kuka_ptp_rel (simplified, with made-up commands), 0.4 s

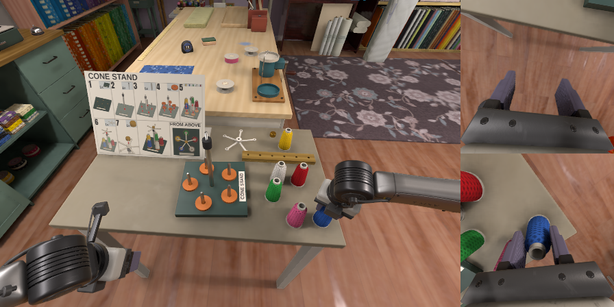R joints 91 76 -104 127 -109 83 -73, 403 -391 76, 12 -17 -98, -81 -59 0, 39. L joints 98 47 -110 127 69 -66 61, 455 165 99, 30 -12 -95, -41 -91 -1, 66. Torso joints 577. Base. Head -20 47. Camera 235 -27 606, 64 -23 -73, -34 -94 0

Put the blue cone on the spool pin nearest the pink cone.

R: PTP_REL {A1 1.85, A2 0.41, A3 1.71, A4 0.59, A5 2.43, A6 2.37, A7 -1.46}
R: GRIP(35.1)
